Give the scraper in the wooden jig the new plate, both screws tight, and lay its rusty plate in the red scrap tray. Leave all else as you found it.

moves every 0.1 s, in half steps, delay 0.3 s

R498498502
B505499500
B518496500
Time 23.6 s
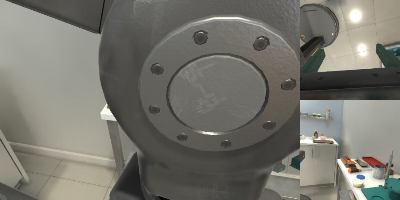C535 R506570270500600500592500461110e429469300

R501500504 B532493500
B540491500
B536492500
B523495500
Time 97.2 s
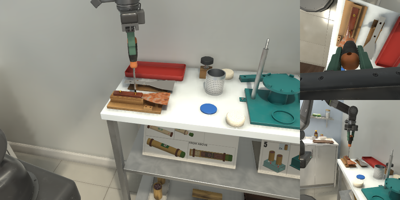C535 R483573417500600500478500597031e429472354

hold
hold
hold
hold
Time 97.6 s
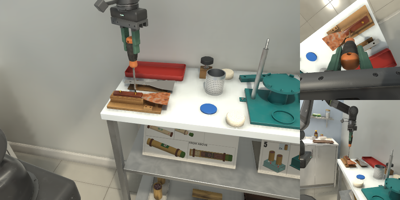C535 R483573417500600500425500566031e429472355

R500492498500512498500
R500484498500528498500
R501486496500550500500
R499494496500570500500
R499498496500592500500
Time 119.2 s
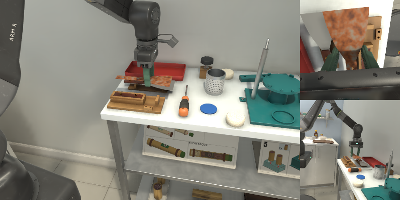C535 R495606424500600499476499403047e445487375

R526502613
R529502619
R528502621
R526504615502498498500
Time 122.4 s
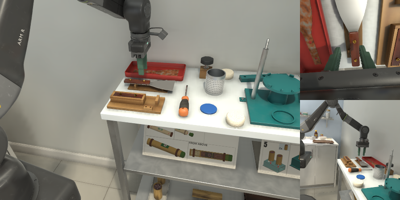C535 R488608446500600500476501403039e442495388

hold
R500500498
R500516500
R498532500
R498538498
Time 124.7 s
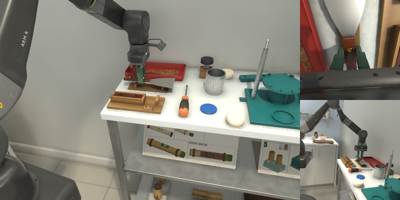C535 R487615445500600500476500403024e442497389

R475498402
R479502417
R486512445
R491520470
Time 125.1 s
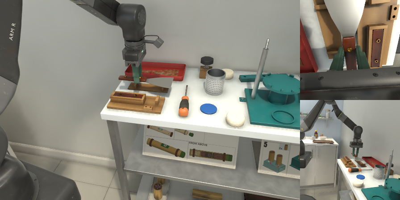C535 R483609430500600500476500403024e439487379

R496516487
hold
hold
hold
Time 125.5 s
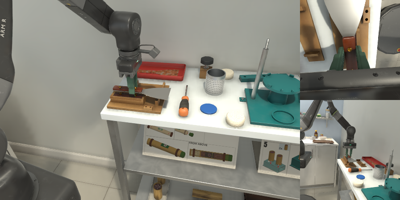C535 R480612417500600500476500403024e438483373

hold
R498502500
R498508500
R498508500
R498504498
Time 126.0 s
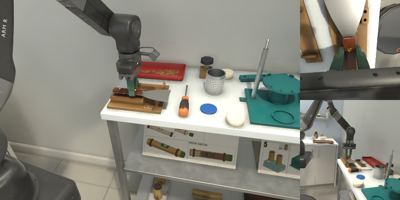C535 R480613417500600500476500403024e438484374

R500500498
R500500500
R498500500
R496500499
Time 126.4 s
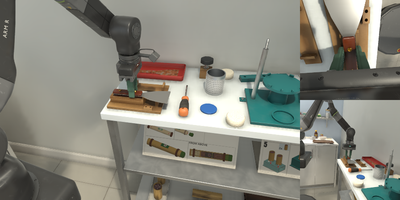C535 R480614417500600500476500403024e439484375

R496500497
R497500495
R499500494
R503500494
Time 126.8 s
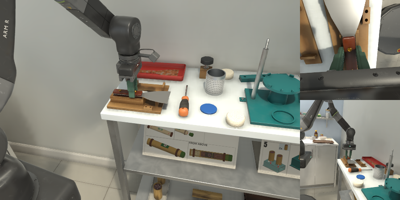C535 R480614417500600500476500403024e439484375

R504500499
R504500503
R499500504500500498500
R497500504
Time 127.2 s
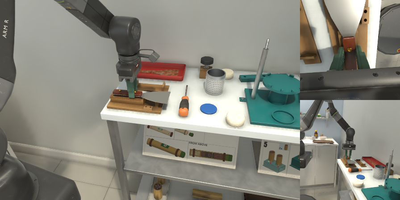C535 R480614417500600500476500403024e439484375

R494502501499500496500
R492502499
R495502495499500496500
R498502491
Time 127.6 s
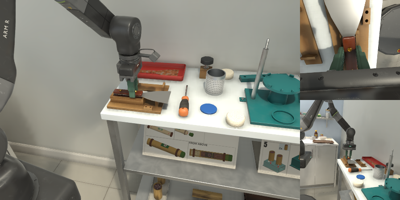C535 R480614417500600500476500403024e439484375

R499502492499500496500
R503502496
R504500499
R506500501
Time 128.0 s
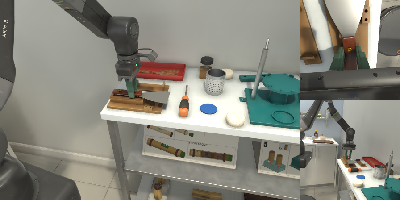C535 R480615417502600499476500403024e438484375

R501500504
hold
R496498499
R496500497
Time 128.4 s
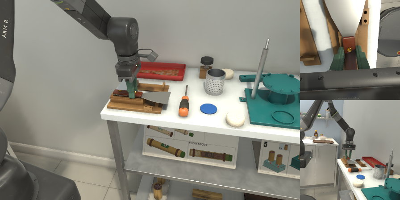C535 R480615417503600499476500403024e438484375

hold
hold
hold
R498498498500500500512
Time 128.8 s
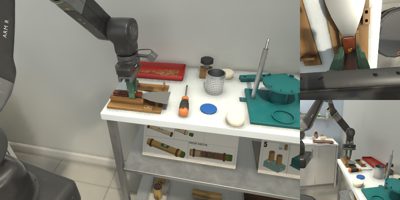C535 R480615417504600499476500403024e438485376

hold
hold
hold
hold
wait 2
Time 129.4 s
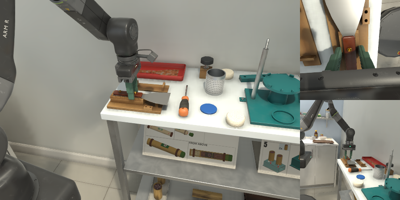C535 R480615417504600499476500403036e438485376

hold
R498478498
R500456498500498500506
R504438499502494500500
R511436494500486500500
R529454487500466500500
R548478482500448502500
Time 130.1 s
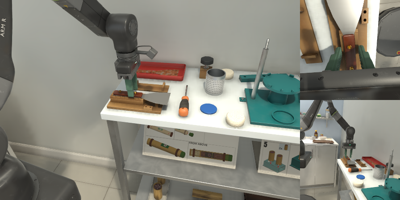C535 R480611417504600499477500403036e437482373

R563492479500434502500
R571498477500426502500
R572500475500424502500
R572498473500424500500
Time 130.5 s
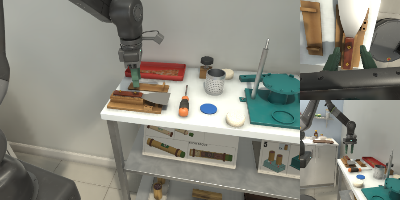C535 R486601415503600500500500400042e437479367

R572498473498422500500
R572498475498422500500
R571500477498424500500
R570500474498426500500
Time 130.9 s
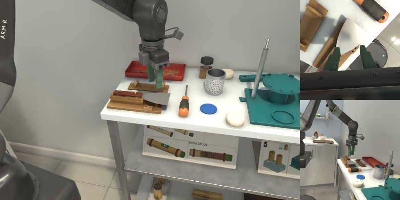C535 R502601410501600501554500416042e446482366

R557512478500436500500
R544526484500452500500
R524536490498472500500
R509536496498488498500
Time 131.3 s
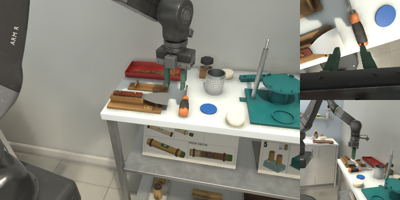C535 R518601405500600500591500458042e455486365

R500522498500496498500
hold
hold
hold
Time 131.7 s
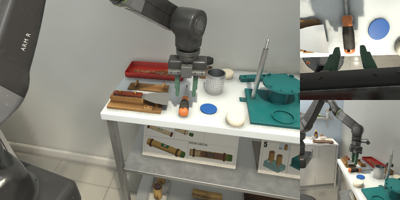C535 R525609403500600500598500482042e462491368

hold
hold
R496498499
hold
R496498499
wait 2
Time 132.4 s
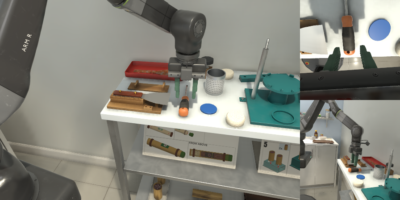C535 R525609402500600500598500482042e462491368

R496512501500502500500
R494526501
R493536503500502500500
R495538503
R496538501500502500500
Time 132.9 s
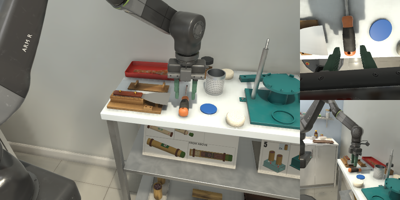C535 R524611403500600500598500481042e462492368

R496532499
R496526499
R498520500
R498512498
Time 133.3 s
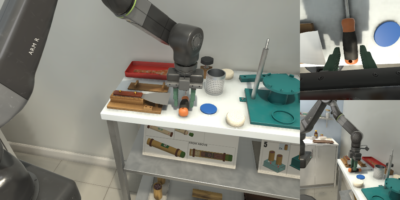C535 R524621403500600500598500480042e466497372

R498506498500500500460
R498500500500500500460
R498498500500500500460
hold
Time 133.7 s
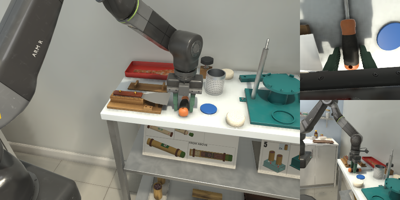C535 R524624403500600500598500480042e467498373

R496498499500500498490
R496498499500500498490
R498498500500500500490
hold
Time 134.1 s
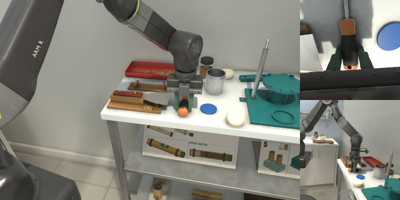C535 R524624403500600500598500480033e467498373

hold
hold
hold
hold
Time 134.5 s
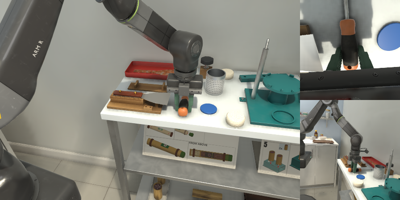C535 R524624403500600500598500480033e467498373

R498480498
R496458497
R491432496
R481414492
R458414484500502500500
R434426474500504500500
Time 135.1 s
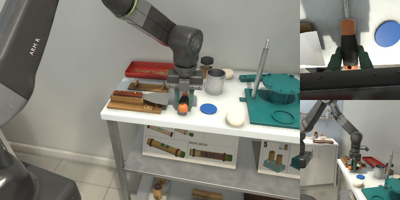C535 R524618403500600500598500480033e465496372

R420448469500504500500
R419470467500504500500
R434484474
R455490481
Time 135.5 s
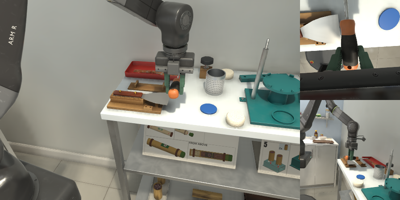C535 R513601399501600500598499478033e454484363

R477494492
R492498497
hold
hold
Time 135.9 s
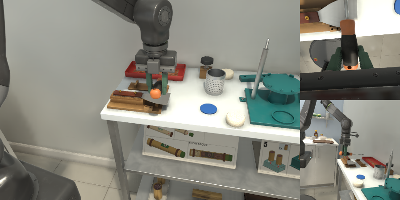C535 R501598394500600500597499477033e444477357

hold
hold
R483492493493502503500
R466484484485502505500
R446472474473500505500
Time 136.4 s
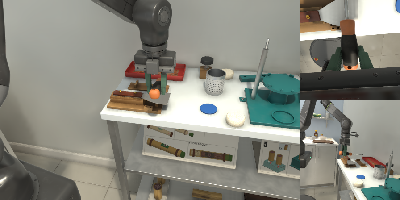C535 R501598394500600500597500477033e444477357

R429464467464500510500
R414458462455500512500
R408456459453500512500
R410454459453500512500
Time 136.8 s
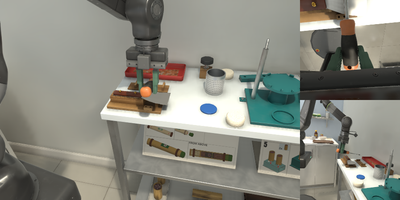C535 R493594390497599485597500476033e440476357

R416458460455500512500
R430476471461500511500
R448498482470502509500
R472528495483502505500
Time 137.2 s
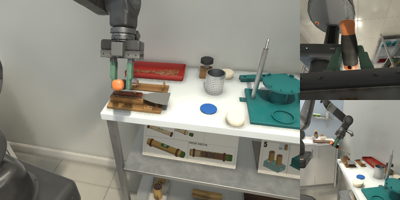C535 R474585382489588453597499476032e432474358

R491546506
R501538518502500500500
R505516527509500498500
R508492536519500495500
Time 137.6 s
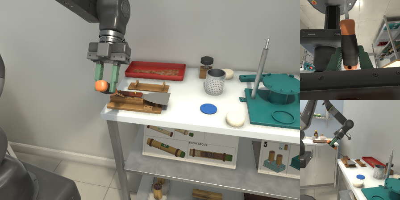C535 R465587379485577438597500476032e431476364

R510478545530500493500
R512472555538498491500
R513474561540498491500
R514474555536500492500
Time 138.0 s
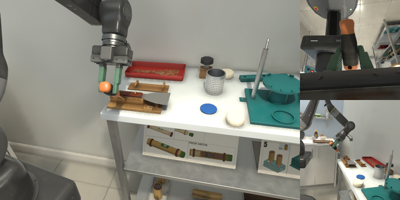C535 R466589384486581442597499475033e432479368

R515476560538500491500
R515480562541500489500
R515482562541500489490
R515488562538500491490
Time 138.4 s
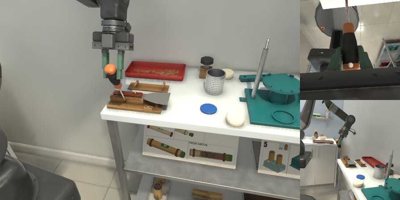C535 R469584396490593463597500476032e429474361

R515490560536500490490
R512494547530500491500
R508494532523500494500
R504486513
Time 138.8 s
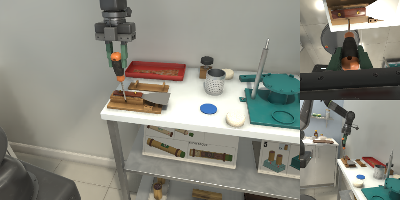C535 R472581410497599489597500476032e426472355

R500476498511500498500
R498462491
R498452491
R498458491
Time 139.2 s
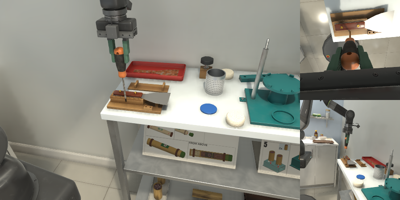C535 R473579413499600497597500476031e426471354

R497470493
R498484498
hold
hold
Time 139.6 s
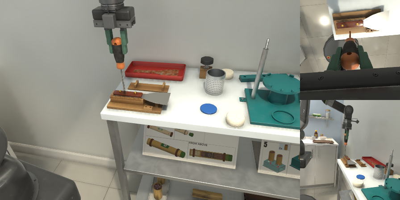C535 R473571412500600500597500476031e423469348

hold
hold
hold
R501500496
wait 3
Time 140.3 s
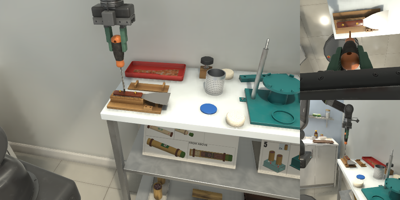C535 R473570412500600500597500476031e423469347

R498498500500486500500
R496498501500468500500
R495498505500446498500
R495498505500428498500
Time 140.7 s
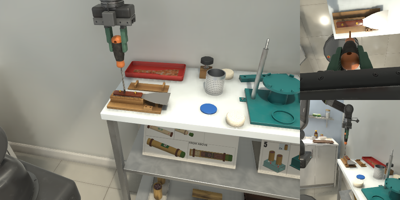C535 R473570412500600500597500477031e423469347

R495500507500414500500
R494500509500402500500
R494500509500398500500
R492500509500396500500
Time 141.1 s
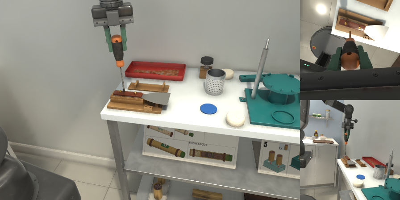C535 R472570413500600500598500522031e423469347

R492500511500396500500
R492500511500396500500
R492500509500396500500
R492500509502398500500
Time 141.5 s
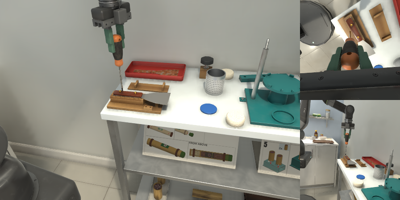C535 R471570415500600500555500584031e423469349

R492500511502398500500
R492500511500398500500
R492500509500408500500
R495500507500422500500
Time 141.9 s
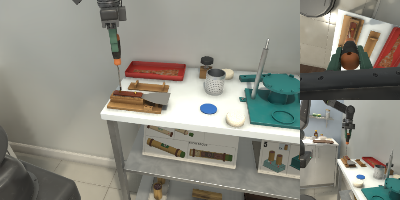C535 R470571418500600500481500598031e423470350

R495498503500442500500
R498498502500462500500
R498498500502480500500
hold
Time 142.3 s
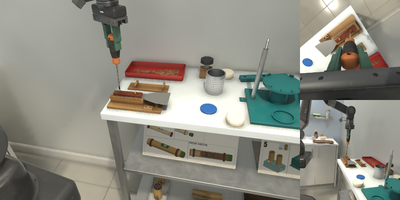C535 R468571420500600500425500567031e423470352

hold
R500504500
R502510500
R500512500
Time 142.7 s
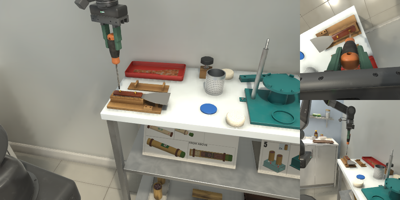C535 R468571421500600500417500556031e422470352

R500510498500508500500
R498506498500546500500
R501506496500588500500
R501504496500608500500
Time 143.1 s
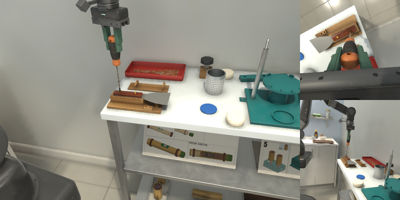C535 R468573421500600500418500557031e423471353

R499504496500612500500
R499504496500612500500
R499504496500612500500
R499504496500612500500
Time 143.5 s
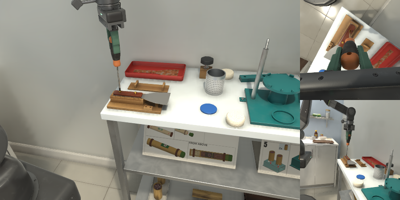C535 R469573420500600500468500595031e423471353

R496504497500612500500
R496504497500612500500
R496504497500612500500
R496504497500612500500
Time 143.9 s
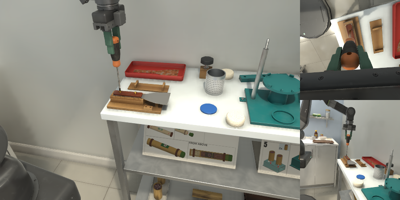C535 R468573420500600500549500587031e423470352

R496504499500612500500
R496504499500614500500
R496502499500614500500
R498500500500612500500
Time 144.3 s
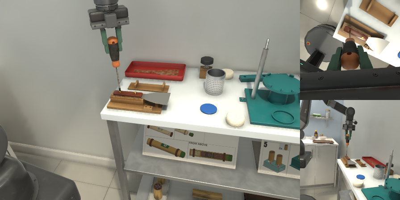C535 R468573419500600500598500522031e422470352

R498496500500612502500
R498496502500612500500
R498496502500610500500
R498500502502610500500
